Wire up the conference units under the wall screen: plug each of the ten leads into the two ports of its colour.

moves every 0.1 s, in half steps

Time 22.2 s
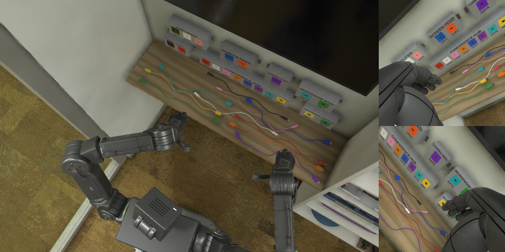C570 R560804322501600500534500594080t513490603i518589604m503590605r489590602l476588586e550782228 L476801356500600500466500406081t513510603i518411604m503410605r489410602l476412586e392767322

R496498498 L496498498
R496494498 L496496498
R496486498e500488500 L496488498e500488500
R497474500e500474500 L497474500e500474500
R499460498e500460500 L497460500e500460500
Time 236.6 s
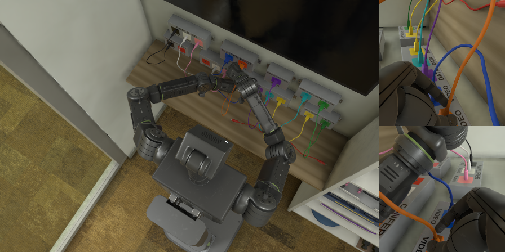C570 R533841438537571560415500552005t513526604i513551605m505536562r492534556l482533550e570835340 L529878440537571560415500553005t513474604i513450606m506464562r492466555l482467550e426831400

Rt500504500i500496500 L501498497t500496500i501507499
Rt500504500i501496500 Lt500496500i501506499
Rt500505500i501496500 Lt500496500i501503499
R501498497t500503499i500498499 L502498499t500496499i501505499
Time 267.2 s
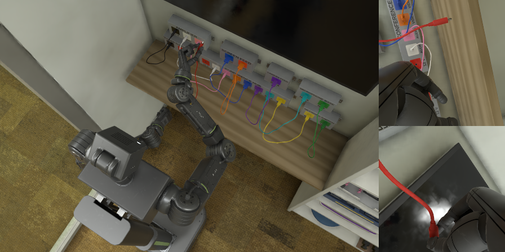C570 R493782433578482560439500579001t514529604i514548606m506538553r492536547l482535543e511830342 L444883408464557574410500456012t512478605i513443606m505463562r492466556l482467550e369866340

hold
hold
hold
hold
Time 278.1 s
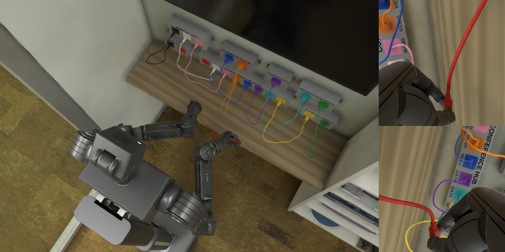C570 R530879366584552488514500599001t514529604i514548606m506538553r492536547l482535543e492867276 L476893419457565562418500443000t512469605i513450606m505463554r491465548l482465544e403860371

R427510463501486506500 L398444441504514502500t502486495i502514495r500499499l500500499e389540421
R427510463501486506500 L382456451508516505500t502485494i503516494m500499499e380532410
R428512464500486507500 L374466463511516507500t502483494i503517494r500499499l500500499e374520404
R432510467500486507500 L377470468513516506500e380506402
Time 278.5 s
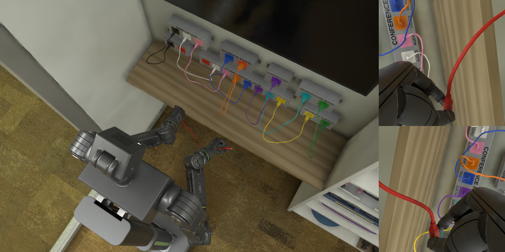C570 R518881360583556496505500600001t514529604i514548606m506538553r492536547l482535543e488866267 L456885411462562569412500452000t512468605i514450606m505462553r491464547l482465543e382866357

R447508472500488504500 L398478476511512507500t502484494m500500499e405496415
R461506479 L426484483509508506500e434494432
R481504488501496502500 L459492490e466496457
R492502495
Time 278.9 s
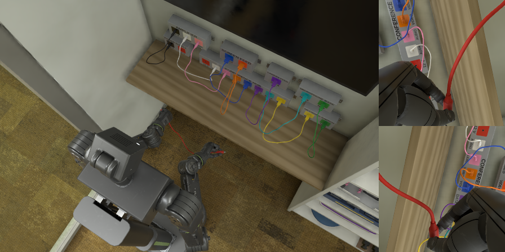C570 R512883357582557500500500600001t514529604i514548606m506538553r492536547l482535543e485864261 L444883408464558573410500456000t512468605i513450606m505462552r491464547l481465543e368865345

Lt502489496i502513496
Lt502493497i501509497
Lt502492497m500500501l501500501
L499498498r500501501
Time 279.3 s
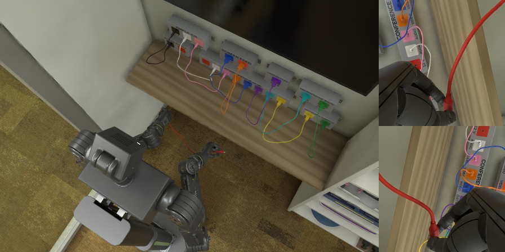C570 R512883357582557500500500600001t514529604i514548606m506538553r492536547l482535543e485864261 L444883408464557573410500456001t513469605i513450606m505462553r491464547l482465543e368865344

Li501508497m500501502
B501499501
B506493507
B516482518
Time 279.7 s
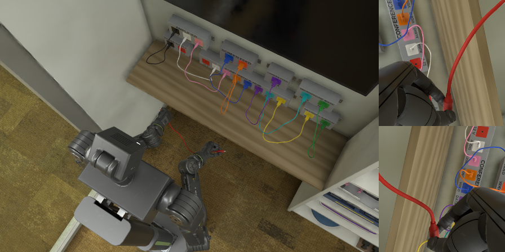C570 R512882359582557501499500600001t514529604i514548606m506538553r492536547l482535543e487864262 L444882409463557573411500455000t513469604i513450606m505463554r491465548l482465544e369865344

B527471530
B534463538
B536461540
B534464537
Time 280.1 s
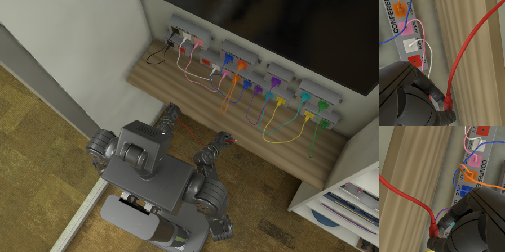C570 R527883373581558510488500599001t514529604i514548606m506538553r492536547l482535543e509864272 L454883415455557568416499445000t513469604i513450606m505463555r491465548l482465544e384865342

B526472529
B515483518
hold
hold
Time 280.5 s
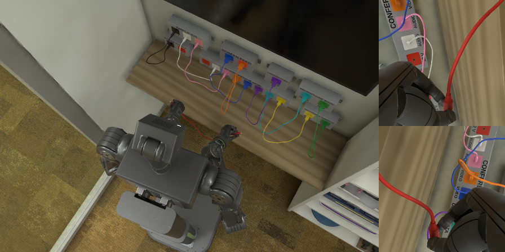C570 R531883379581557514483500599001t514529604i514548606m506538553r492536547l482535543e521864279 L456883418452557566419500441000t513469604i513450606m505463555r491465548l482465544e392865341

hold
hold
L508502503500500500500
L505500502
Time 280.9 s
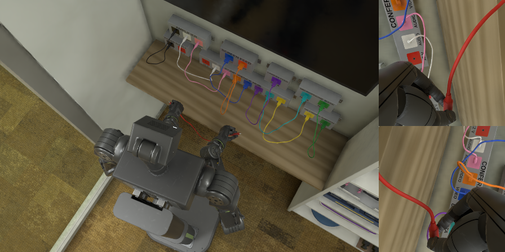C570 R531883379581557513484500599001t514529604i514548606m506538553r492536547l482535543e521864279 L456883417452557566419500442000t513469604i513450606m505463555r491465548l482465544e392865341

Lt500491497i501508498
hold
hold
hold
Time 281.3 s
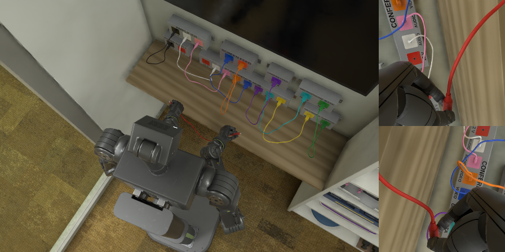C570 R531883379581557514484500599001t514529604i514548606m506538553r492536547l482535543e521864279 L456883417452557566419500442000t513469604i513449606m505463555r491465548l482465544e392865341

hold
R482500509500494500500 L492500507497508499500
R460500523500486500500 L483500516495516498500
R427498543500476500500 L469498530492528497500
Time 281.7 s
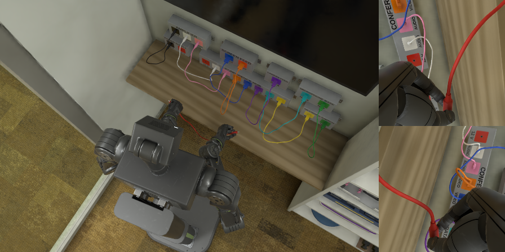C570 R527883381580557517479500598001t514529604i514548606m506538553r492536547l482535543e520865280 L454883419456559568416499446000t513469604i513449606m505463555r491465548l482465544e389864343

R402498557501468502500 L458498541490538496500
R387498566501464502500e482514561 L453498549487544495500
R382498570499462503500e501512575 L452498552485546495500t501490497i502511497
R382500570499460503500e504510583 L454496551485546495500t501488496i502512496m500499499
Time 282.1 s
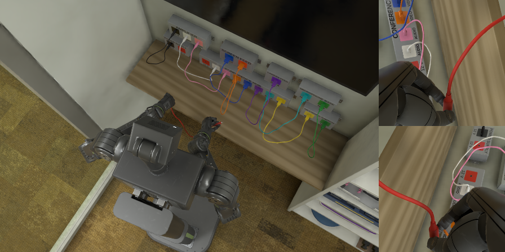C570 R507883393575558533459500591001t514529604i514548606m506538553r492536547l482535543e517867290 L447883428476565572405498470000t512469604i513449606m505463554r491465548l482465544e372855354

R385500569499460503500 L457496552485546495500t501487496i502514496r500499499
R385500569499460503500 L469494560488544498500t502485495i502515495l500500499
R391498573501460502500 L483490570492544506500t502484494i503516494m500500499
R416494584499464503500 L506488582495542513500i503517493r500500499
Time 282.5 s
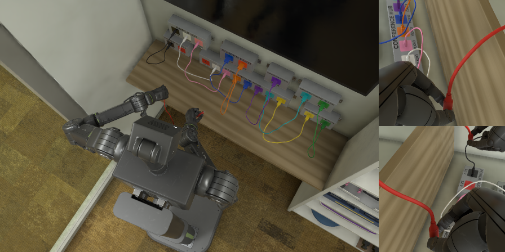C570 R490883405566558547442501581001t514529604i514548606m506538553r492536547l482535543e515868304 L443883437493569572400497494000t512468604i513449606m506462553r492464548l482465543e359838370

R446490600499468503500 L523486594498540520500t502484494
R479486617498474505500 L537484600499540524500
R500482627498478505500 L542482602502540527500
R512480634498480505500 L543480599504540524500
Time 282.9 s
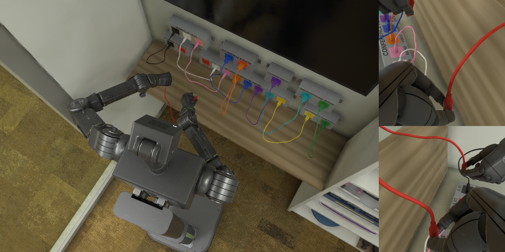C570 R483881428556560557428501570001t514529604i514548606m506538553r492536547l482535543e514865322 L449881456502569572404481520000t512468604i513450606m506462553r492464547l482465543e365829389

R516478634498480505500 L542480597505540524500
R520480628498480505500e537434621 L541482589510542520500
R527482623498480505500e546424617 L542486582516542517500
R536486613497480503500 L541490574519540514500
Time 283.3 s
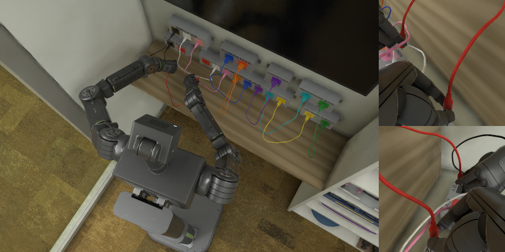C570 R486879450548562562420501561001t514529604i514548606m506538553r492536547l482535543e519855343 L456878473512565575415468541000t512468604i513450606m506462553r492464547l482465543e378825400

R542488602497480503500 L541492568520538511500
R538488577497484503500 L532494552516528507500
R529490551500490504500e518448549 L523496536510518504500
R519492525e511468528 L512496519t502487495i503515494
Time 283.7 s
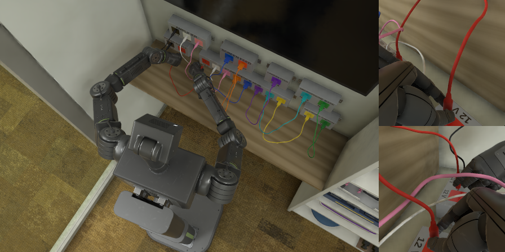C570 R491877464541564565416500554001t514529604i514548606m506538553r492536547l482535543e524844356 L462878483521560577423461551000t512468604i513450606m506462553r492464547l482465543e389826405

Rt502516494i502485494e506482515 Lt501491497i502511496
Lt501493498i502509497
Lm500500501r500500501l500500501
hold
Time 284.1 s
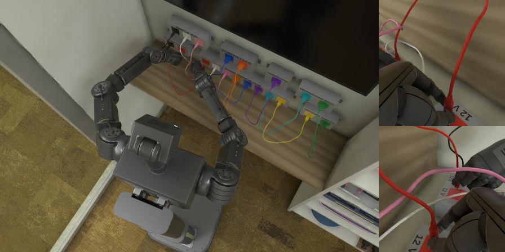C570 R492877465541564565415500553001t514530604i514548606m506538553r492536547l482535543e525842357 L462877483522560577424461552001t512470605i514450606m506462553r492464547l482465543e391826406

hold
hold
L502496495
R502500495 L503496492
hold
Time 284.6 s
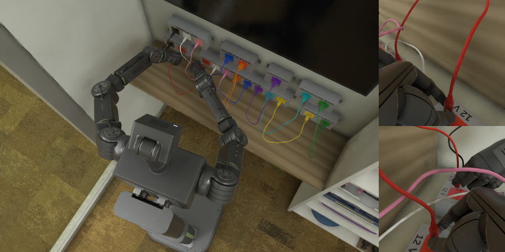C570 R492877465541564565415500553001t514530604i514548606m506538553r492536547l482535543e525842357 L462877483522560577424461551001t512470605i514450606m506462554r492464548l482465544e391826406

hold
R500498496
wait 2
R503496501 L503496503498496501500
R507494506498500501500 L507494508495494504500
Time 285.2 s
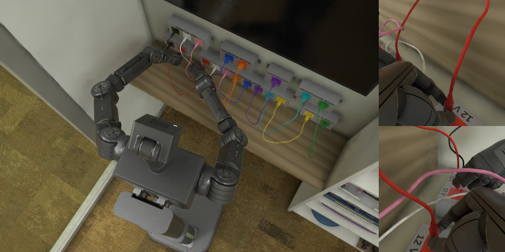C570 R492877464541564565415500553001t514530604i514548606m506538553r492536547l482535543e525842357 L462877483522560577424461551001t512470605i514450606m506462554r492464548l482465544e391826406

R508494510 L509492511492490506500
R508494510496500502500e504476520 L509492511492490506500
R507494508e506476519 L507496508493492505500
R506496504e506480515 L506496504
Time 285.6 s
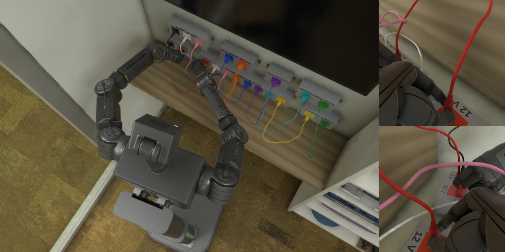C570 R493877466541565564415500553001t514530604i514548606m506538553r492536547l482535543e525839359 L463877485516564576422461549001t512470605i514450606m506462554r492464548l482465544e395824408

Re502486510 L504498500
R504498500 L503498501
L503498501
R505498502 L503498501
